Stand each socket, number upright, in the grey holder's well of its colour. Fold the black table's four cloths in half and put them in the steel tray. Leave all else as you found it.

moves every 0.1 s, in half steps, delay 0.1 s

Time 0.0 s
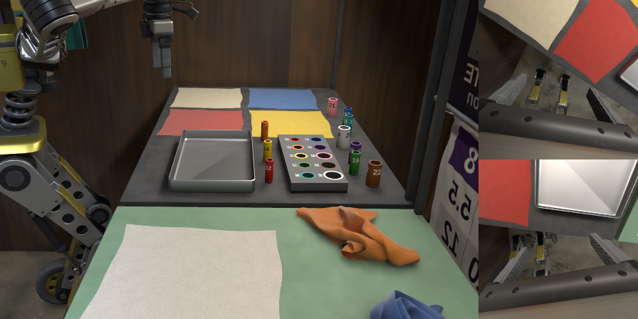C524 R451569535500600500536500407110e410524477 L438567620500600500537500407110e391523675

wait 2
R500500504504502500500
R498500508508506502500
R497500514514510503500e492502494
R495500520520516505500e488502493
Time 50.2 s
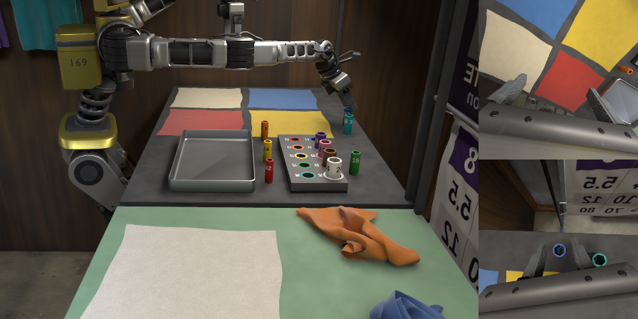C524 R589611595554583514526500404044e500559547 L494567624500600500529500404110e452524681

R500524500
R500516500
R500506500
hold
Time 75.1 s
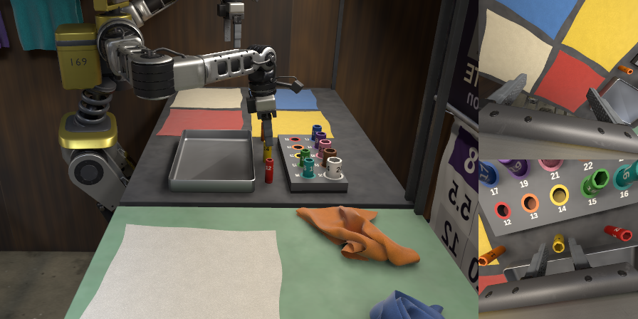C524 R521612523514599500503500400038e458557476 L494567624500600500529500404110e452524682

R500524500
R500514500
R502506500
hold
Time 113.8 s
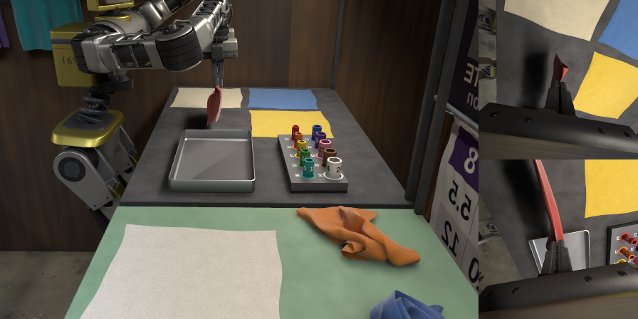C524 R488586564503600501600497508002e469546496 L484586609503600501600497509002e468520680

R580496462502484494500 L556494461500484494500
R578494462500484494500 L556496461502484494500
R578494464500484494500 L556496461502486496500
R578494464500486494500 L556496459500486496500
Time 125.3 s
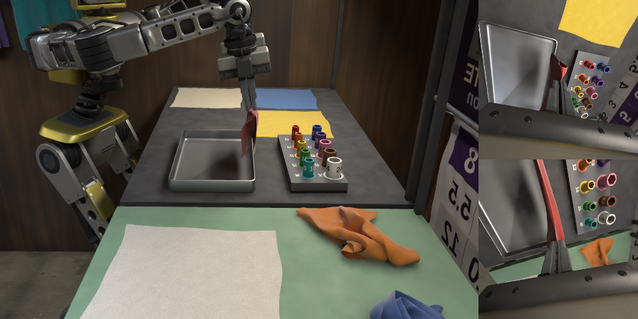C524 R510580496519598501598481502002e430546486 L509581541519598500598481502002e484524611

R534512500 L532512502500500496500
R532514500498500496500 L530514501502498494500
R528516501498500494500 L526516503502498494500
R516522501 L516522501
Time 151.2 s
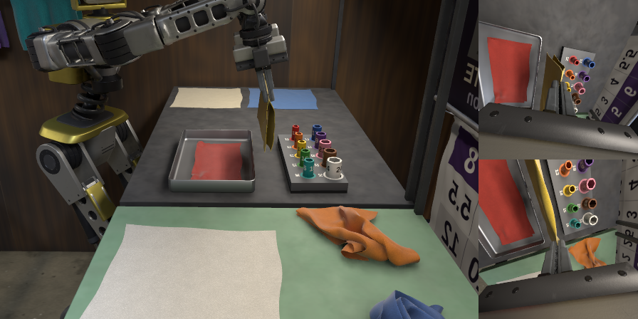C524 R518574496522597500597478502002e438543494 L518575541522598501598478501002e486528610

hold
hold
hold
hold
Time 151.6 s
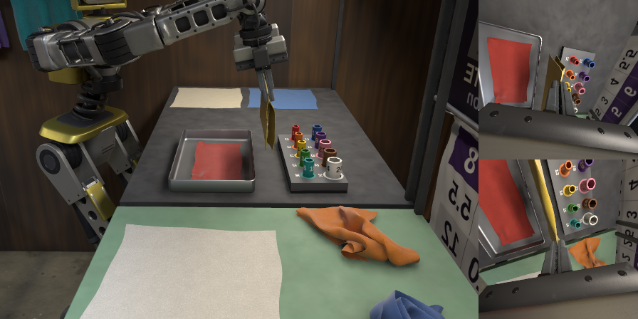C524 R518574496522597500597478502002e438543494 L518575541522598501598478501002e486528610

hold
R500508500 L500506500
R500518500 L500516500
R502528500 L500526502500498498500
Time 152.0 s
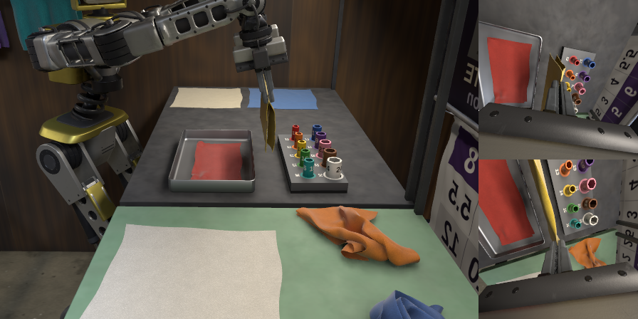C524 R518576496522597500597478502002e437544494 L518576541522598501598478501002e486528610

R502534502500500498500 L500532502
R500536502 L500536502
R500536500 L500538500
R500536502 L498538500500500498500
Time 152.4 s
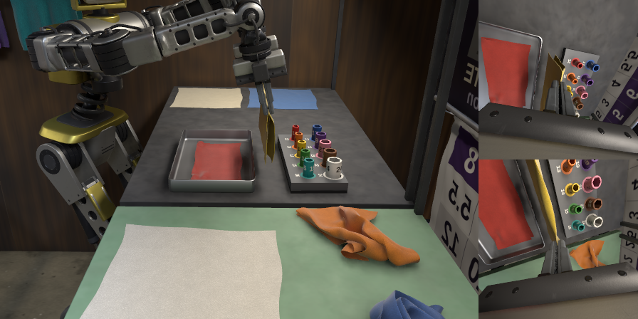C524 R519583496523597500597477502002e436548492 L518583542523597501597477502002e487530611

R498536502500498498500 L496536502
R492532500 L492530502
R488528499500500498500 L486528501500500498500
R482524501500500498500 L480524499
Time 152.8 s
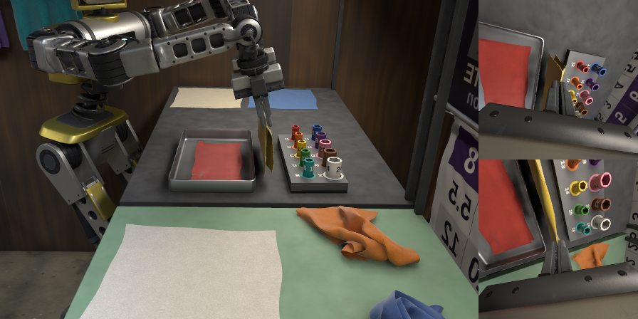C524 R517591496524597500597476503002e435553489 L516590542524597501597476502002e489533612

R474520499502500498500 L476518499500500498500
R468514500502500496500 L470514499500500496500
R466512500500500496500 L466512500
R464514500500500498500e465506472 L464512500500500498500
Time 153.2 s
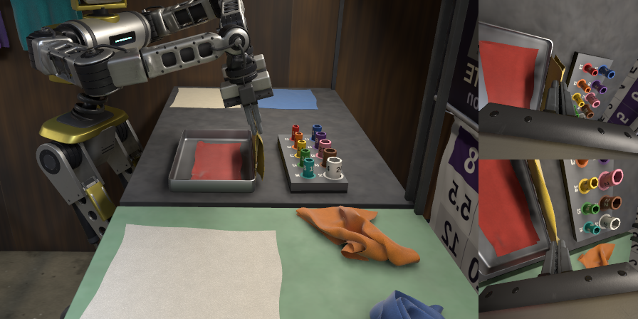C524 R511595496527596501596473502002e429557483 L510595542526596501596474502002e489533613

R466514500500500498500 L466514500500500498500
R466516500500500498500 L466516500500500496500
R466518498502500498500 L466518500
R468518498502500496500 L468518498500500496500
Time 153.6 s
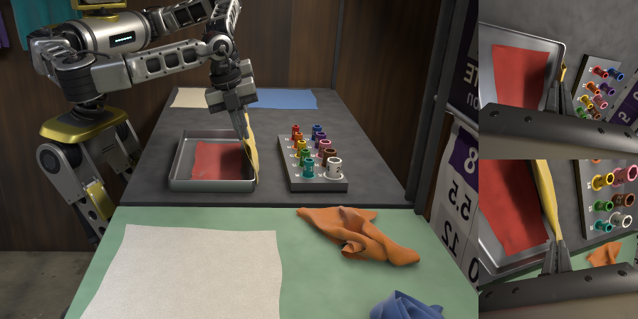C524 R504598496529596500596471503002e421558477 L503598542529596500596471503002e489533612

R470518499500500496500 L468520498502500496500
R470520499500500496500 L468520500502500496500
R470522499500500496500 L470522501500500496500
R470524499500500496500 L470524499500500496500
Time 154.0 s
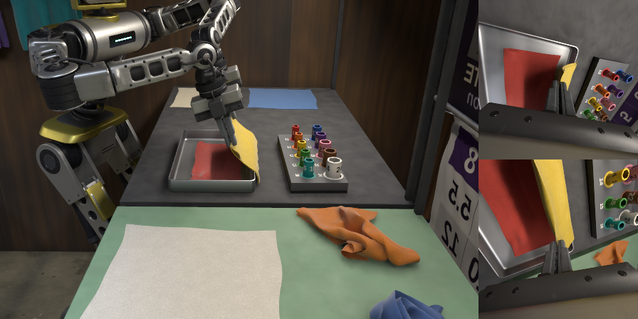C524 R497602495532595501595468502002e413561472 L496602541532595501595468502002e488533610

R472524499500500496500 L470524499500500496500
R472524499502500496500 L472524499500500496500
R472524499502500496500 L472524499500500496500
R472524499500500496500 L472524499500500496500
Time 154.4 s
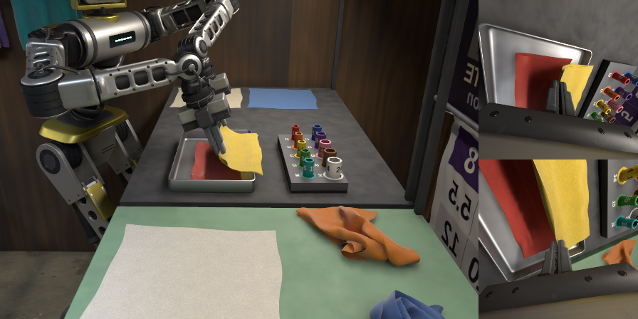C524 R490608495535594501594465502002e405564469 L489608541535594501594465503002e487534608

R472524499500500496500 L472524499500500494500
R470524499500500496500 L470524499
R472524497500500494500 L472522499502500496500
R474524499 L474522499502500496500
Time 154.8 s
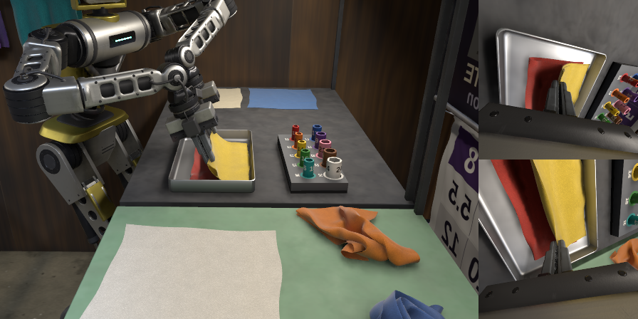C524 R484613495538592501592462502002e398566467 L483613541538593501592462503002e485535604

R474520499500500496500 L476522499500500496500
R478518501 L478518499500500496500e487500483
R482516499500500498500 L480514499
R486512499502500498500 L484512501500500498500
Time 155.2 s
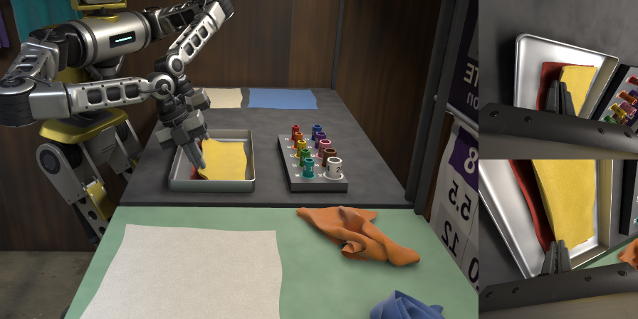C524 R479618495541591501591459503002e391568466 L478617541541591501591459503002e483536599

R488510499 L490510500500500498500
R492508500500500498500 L492506500
R494504500 L496504498
R498502500 L498502500
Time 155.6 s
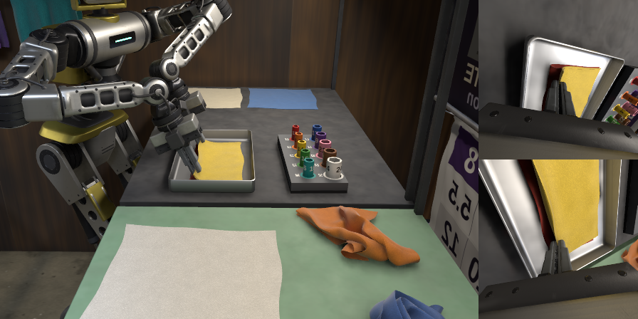C524 R476620495542591501591458502002e387568466 L475619541542591501591458503002e482537597

hold
L500500500
hold
R500500500500500500514 L500500500500500500514
hold
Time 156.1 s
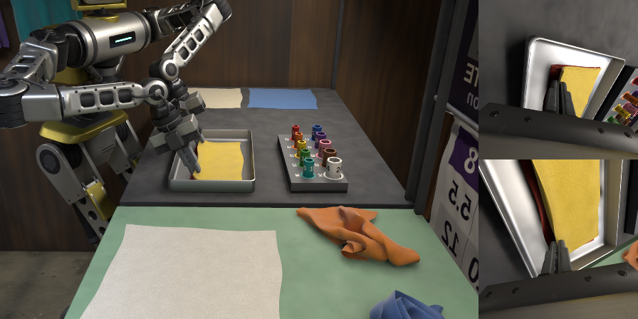C524 R476620495542591501591458502002e387569466 L475620541542591501591458503002e482537597

hold
hold
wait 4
R496492500 L496494498
R490486500 L490486498
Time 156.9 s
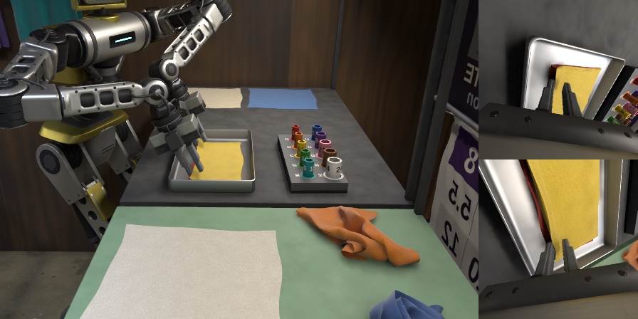C524 R476620495542591501591458502016e387569466 L475619541542591501591458503016e482537597

R486478499 L486478501
R482472499e484482497 L482472501
R478464499e482476497 L478464499
R478458499500500504504 L478458499500500502504
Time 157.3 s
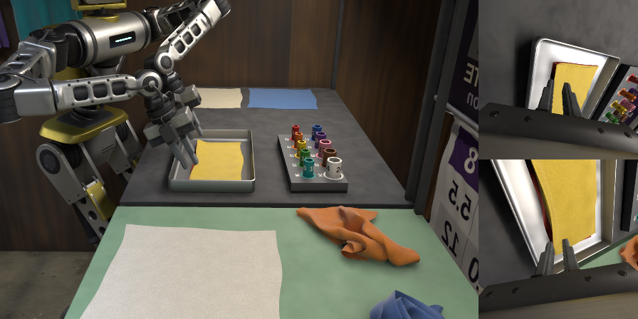C524 R473614495542591501591458502016e384566465 L472614540542591501591458503016e481534597

R484448501501500512500 L484446501501500512500
R490438502499500520505 L494438500499500520508
R492442508499500522500 L508442502499504522500
R493454514501502520505 L524452505499508522512
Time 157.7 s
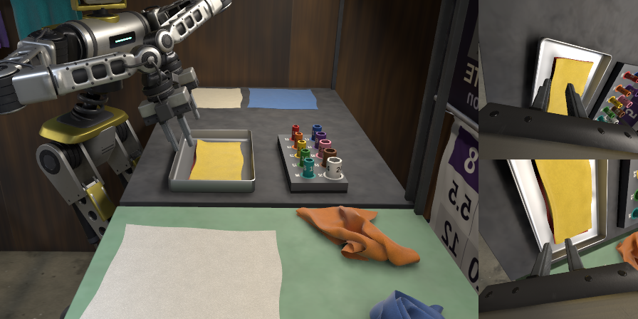C524 R469602495533595501594467502025e386561465 L469602540532595500595468502028e481530601

R493472518503504514500 L546470508497512518500
R495486520504506508505 L567486511495518512512
R495494520504506504500 L575494512495520510500
R495496522504506502505 L579496512496520510512
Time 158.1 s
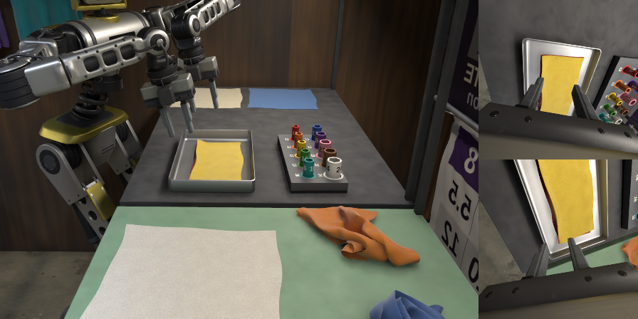C524 R468596499524597502597476498035e392559465 L480596543520598495598480492052e488531612

R495498526504508502500 L579498512496522510500
R495500526504508504505 L579498514495522512513
R493500526504506504500 L579496514495520512500
R491498530504508504515 L577496512495520510508
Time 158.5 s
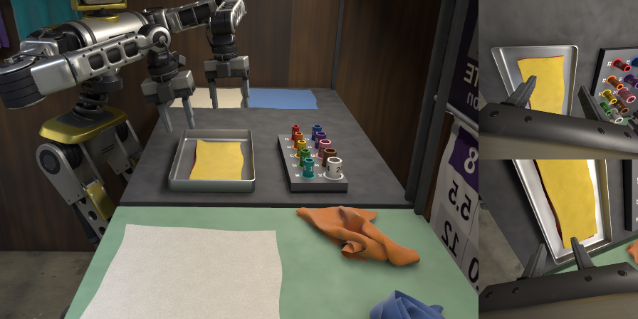C524 R467596505522597504597478492045e395559466 L498595546510599489597488477077e494536623

R488498549506514506500 L565498511496518508500
R485496571510518507516 L557498509496516506507
R482496581512520509500 L551498510496514506500
R480496581512522509514 L551498510496514506508
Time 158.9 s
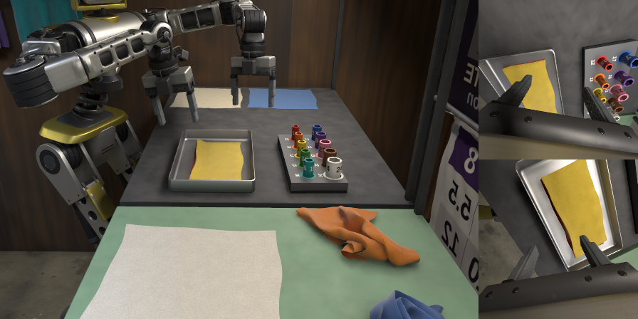C524 R464595517518598507597484480076e400559467 L512594548501599485593494465092e496541627

R480496581512522509500e543492514 L548498508496512506500
R482496579512520509511 L546498508496512506505
R483496569510518509500 L540498508498512506500
R487498559510516507506 L534500506498510504504
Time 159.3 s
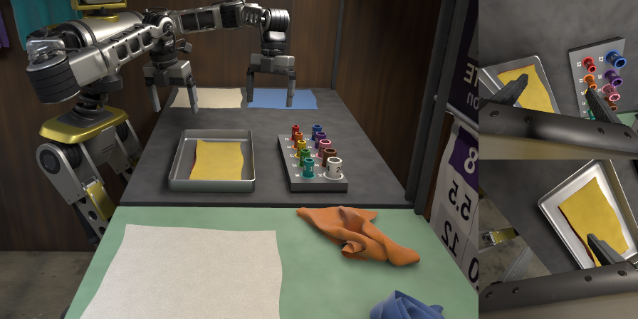C524 R459594535512598513593493464101e410557471 L523594550494598483590497456105e496544626

R488498549508512506500 L528498503498508502500
R490498539506510504503 L522498503498506502500
R495498526504506502500 L516500503500504502500
R497498516504504502500 L510500502500502502500
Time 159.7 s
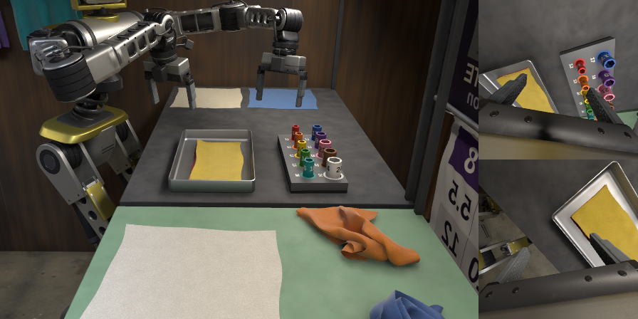C524 R457594545510598517589499455110e416557474 L528594551491598482587499451109e496546623

L504500500
hold
hold
B500500504
B501500514
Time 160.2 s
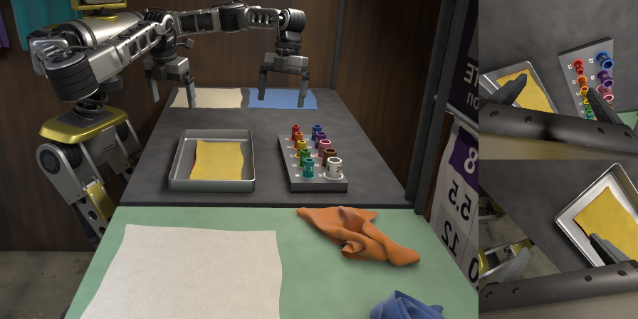C524 R457594546510598519589500454110e417557475 L529594551490598482587500450109e496546621

B503500528
R502500502 L502500504 B505500543
B506500555
B506500563
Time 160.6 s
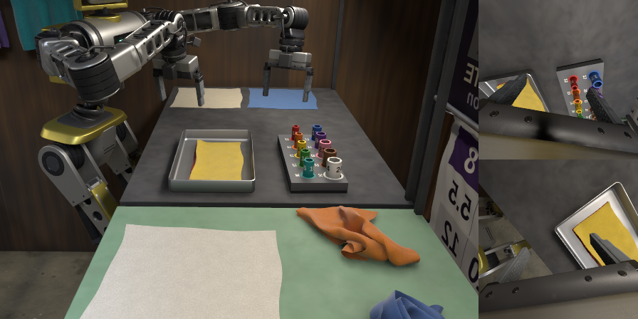C524 R463594553508598520593500464110e428557477 L535594565492598481591500460109e494546630

R500500502 B507501568
L500500502 B507501570
B507500568
B506500563
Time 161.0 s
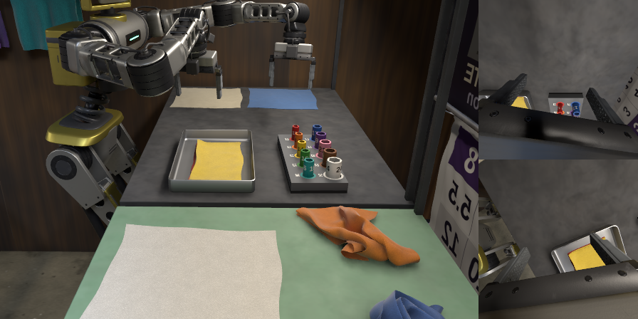C524 R473594568503598521599500484110e455557486 L541594596496598480598500480109e488546650

R500500498 B506500555
L500500498 B505500545
B503500532
B501501516
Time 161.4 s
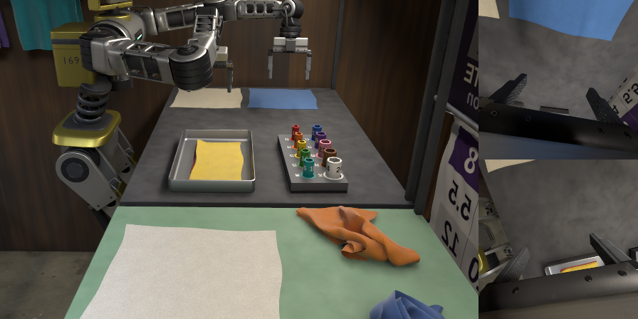C524 R478594581500598521600500500110e475557498 L541594619499598479600500496109e479546665

R498500498 L500498496
L500500496
R500500498 L500500498
hold
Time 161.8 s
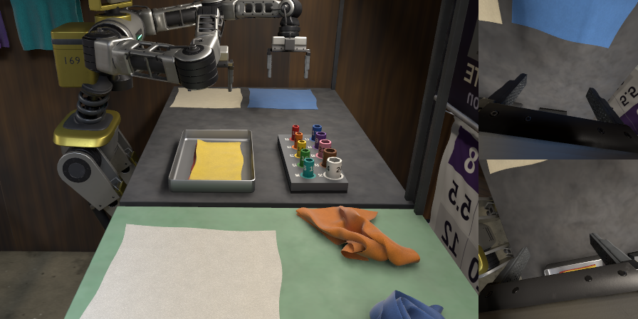C524 R479594582500598521600500501110e478557501 L540594620500598479600500497109e478546667

hold
hold
hold
R498502508 L500502502
R499504516 L500506506
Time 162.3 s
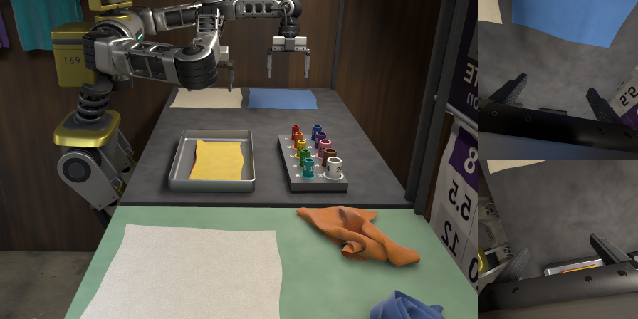C524 R478594582500598521600500501110e478557500 L540594621500598479600500497109e478546667

R497508524 L498508508
R495510530 L498510510
R494514538 L501514514
R494516546 L501516518
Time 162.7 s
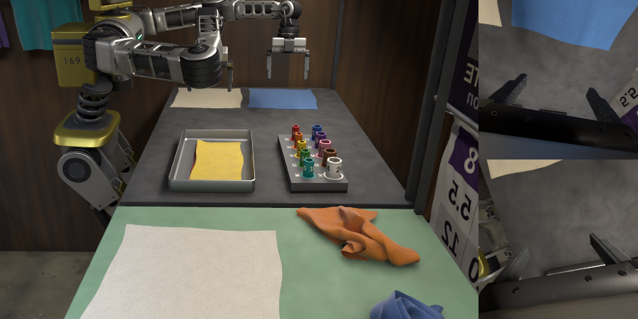C524 R478595587500598521600500501110e480558505 L540595622500598479600500497109e477547668

R493518556 L499518520
R491520565 L499520522
R491522571 L499524524
R490524575 L497524526
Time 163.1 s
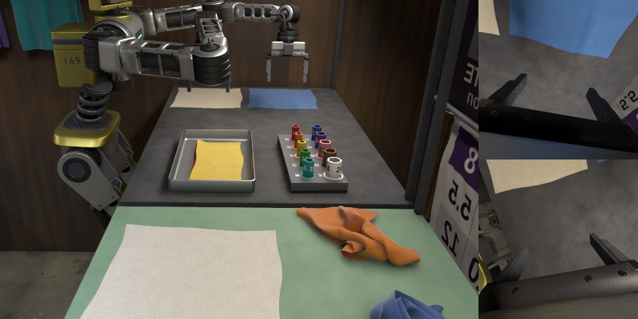C524 R476599599500598521600500501110e485559517 L540599627500598479600500497109e477549672

R490524579 L497524526
R490524579 L499524526
R490524577 L499526526
R490524577e500504574 L499526526
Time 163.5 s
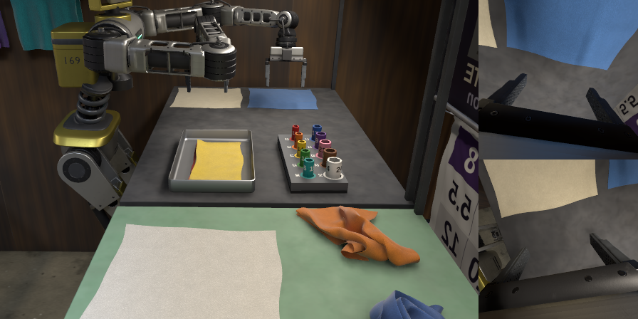C524 R474605616500598521600500501110e488561535 L540605632500598479600500497109e475552676

R490524575e496502572 L499526524
R491526569 L499526520
R493532554 L499528516
R494534538 L499532514
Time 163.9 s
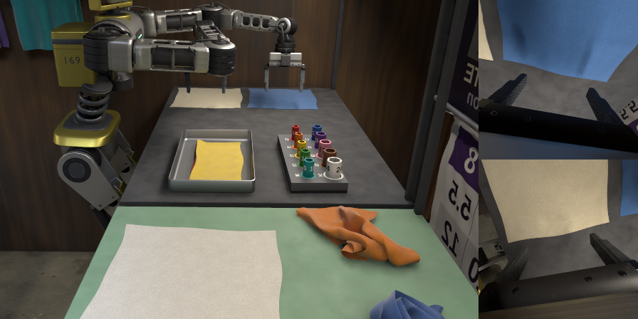C524 R472611633500598521600500501110e487563551 L539611638500598479600500497109e474554679

R497536524 L498538510
R499536514 L500538508
R500532506 L500534504
R500528502 L500528502
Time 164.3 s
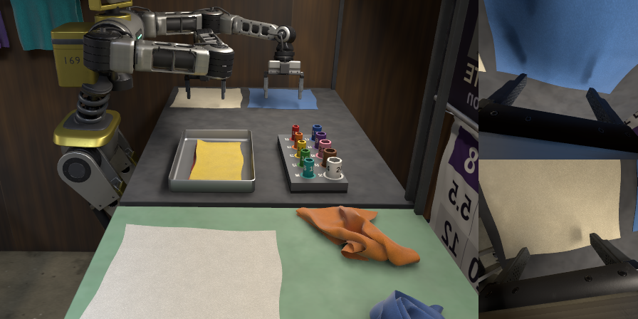C524 R471619639500598521600500501110e486567557 L539618640500598479600500497109e474558680

R500520500 L500520500
R500512500 L500512500
R500506500 L500506500
hold
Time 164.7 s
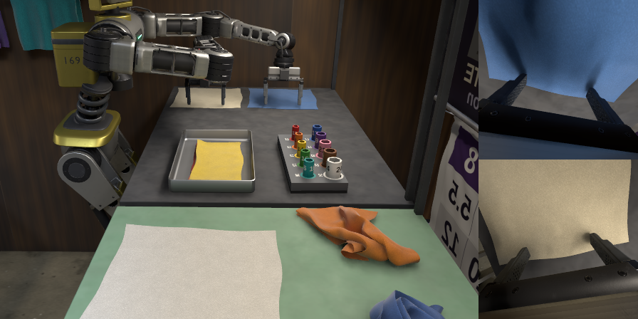C524 R471623639500598521600500501110e485570557 L539623640500598479600500497109e474561680

hold
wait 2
R500502500 L500502500
L500504498
R500502500 L500504498
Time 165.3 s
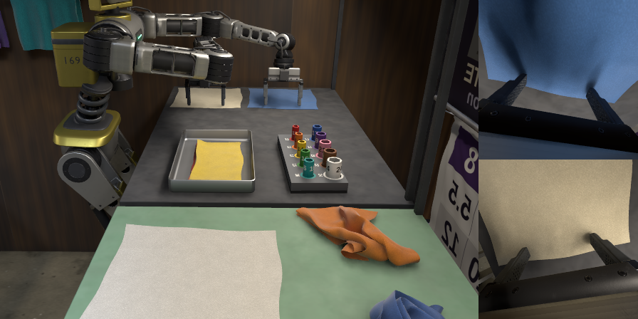C524 R471624639500598521600500501110e485570557 L539624640500598479600500497109e474561680

R500502500 L500504498
L500506500
R500502500 L500506500
R500504500
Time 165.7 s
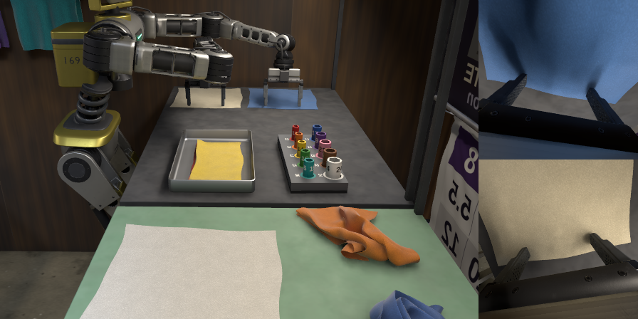C524 R471624639500598521600500501110e485570557 L539624640500598479600500497109e474561680

hold
L500508498
R500504502
L500506500
R500504498 L500506498
R502504494 L502506494
R501506486 L501506488
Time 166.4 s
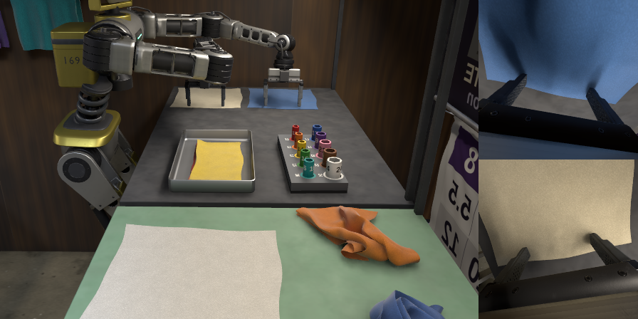C524 R471624639500598521600500501110e485570557 L539624640499598480600500497109e474561680

R501506476 L501506482
R502508468 L501504478
R502510460 L501504474
R504510456 L501502470
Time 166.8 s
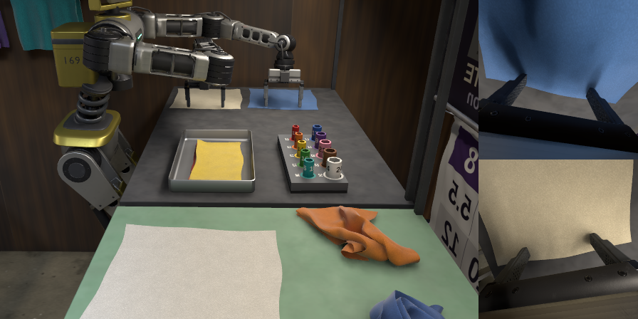C524 R471624636500598522600500501110e486571553 L539624638499598480600500497109e475561678

R504512452 L500502468
R504514450 L501502470
R501514448 L501502470
R501516446 L501502470
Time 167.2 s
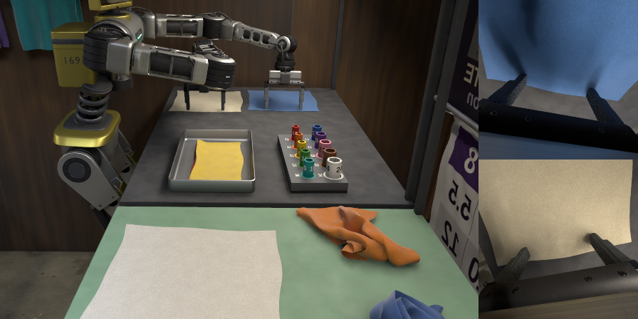C524 R471624627500597523600500501110e487571544 L540624632499598480600500497109e476561675

R501516446 L501500470
R503518446 L503500472
R503518444 L503500472
R503518442 L501502472
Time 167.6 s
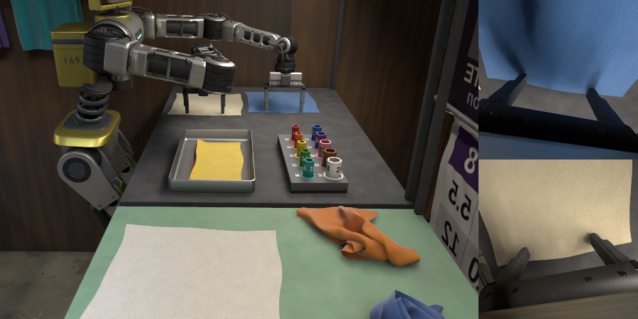C524 R471624618500597524600500501110e487571535 L540624626500598479600500497109e477561671

R501518444 L503504472
R501518444 L503506470
R501518442 L501504470
R503518442 L500504468
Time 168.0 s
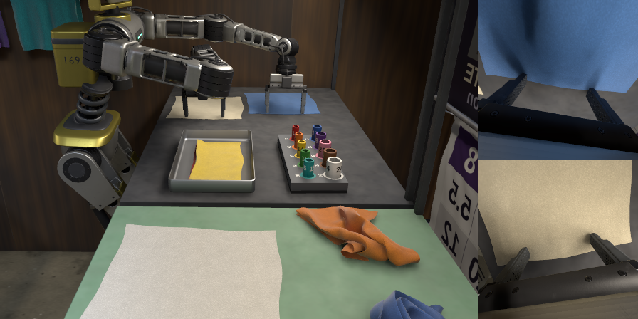C524 R472624609500597524600500501110e486571525 L540624620500598480600500497109e478562667

R503518442 L503502470
R501518442 L503502470
R501518442 L503502472
R501518444 L501502470
